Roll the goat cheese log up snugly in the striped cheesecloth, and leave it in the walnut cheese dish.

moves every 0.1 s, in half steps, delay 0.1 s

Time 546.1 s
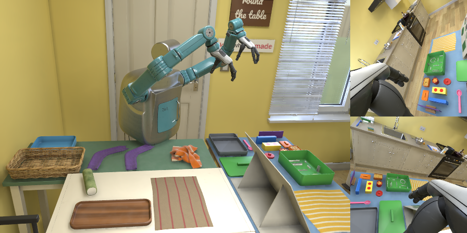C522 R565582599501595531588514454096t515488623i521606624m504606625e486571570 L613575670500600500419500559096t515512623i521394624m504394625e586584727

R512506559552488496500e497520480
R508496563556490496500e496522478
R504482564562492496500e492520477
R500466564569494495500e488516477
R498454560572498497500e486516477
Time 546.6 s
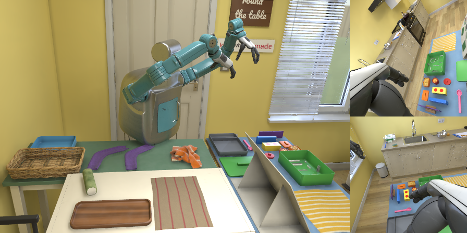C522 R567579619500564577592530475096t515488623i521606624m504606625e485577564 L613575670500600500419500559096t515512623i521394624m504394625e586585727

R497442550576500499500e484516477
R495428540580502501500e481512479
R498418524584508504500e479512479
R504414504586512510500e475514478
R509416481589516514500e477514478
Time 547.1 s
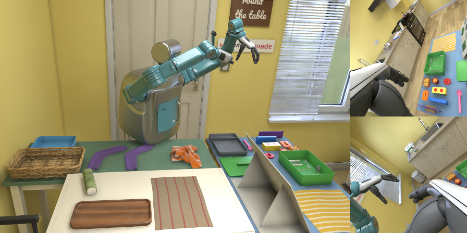C522 R567560629503504600591541495096t515488623i521606624m504606625e481579560 L613575670500600500419500559096t515512623i521394624m504394625e586584727

R519422457591522520500e475514478
R527436434592526526500e475512480
R534456410594530532500e473514480
R544484391594536538500e471514480
R547516375591540544500e473516480
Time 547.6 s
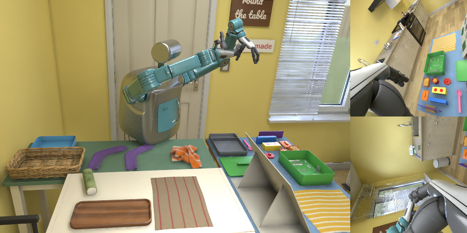C522 R575541611531434568581556516096t515488623i521606624m504606625e475582555 L613575670500600500419500559096t515512623i521394624m504394625e586585727

R543552369591542552500e471514482
R535588366588544558500e471512484
R523624371584546566500e471514484
R502654380579548572500e467510486
R473676392575550577500e467508488
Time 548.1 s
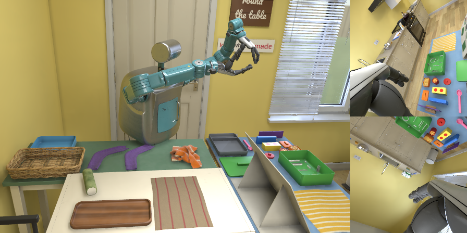C522 R585562575579440489559571539096t515488623i521606624m504606625e467587550 L613575670500600500419500559096t515512623i521394624m504394625e586584727

R440686406569552581500e463514485
R407684418563550582500
R379670424557550582500
R353646424553548580500
R329622416553548576500
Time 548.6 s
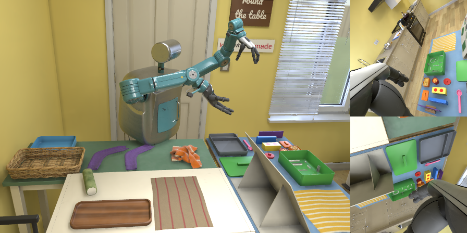C522 R563612549575522438529573562096t515488623i521606624m504606625e456591546 L613575670500600500419500559096t515512623i521394624m504394625e586585727

R316602401558548566500
R319588389559548550500
R329582386558546532500e408568496
R337582391555548520500e414572502
R338582401551548514500
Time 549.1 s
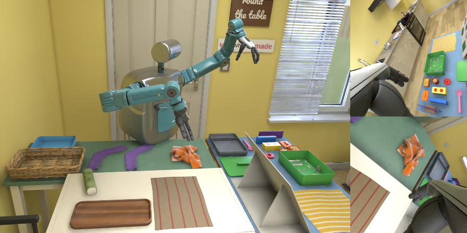C522 R515639524528580446530546583096t515488623i521606624m504606625e434604543 L613575670500600500419500559096t515512623i521394624m504394625e586584727

R337580417545548509500
R334572433540548507500
R333564451536546504500
R336556467532544504500
R343546479528540502500
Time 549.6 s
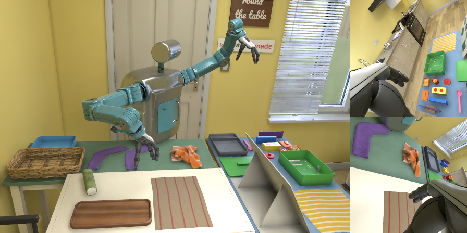C522 R472659508506597475563516576096t515488623i521606624m504606625e412617549 L613575670500600500419500559096t515512623i521394624m504394625e586584727

R352536490524538502500
R362528501520534501500e447502541 Le500500500
R373520507516532501500
R387512510514528501500
R401506513510524501500
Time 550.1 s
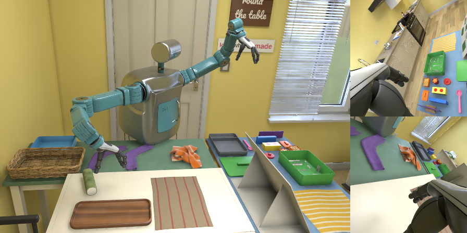C522 R435667508501600493584503554096t515488623i521606624m504606625e397619560 L613575670500600500419500559096t515512623i521394624m504394625e586584727

R415502514508522501500
R429500513506518500500e478488523
R445498512504514500500e483486519
R461498509504510500500e489494513
R476498506502506500500
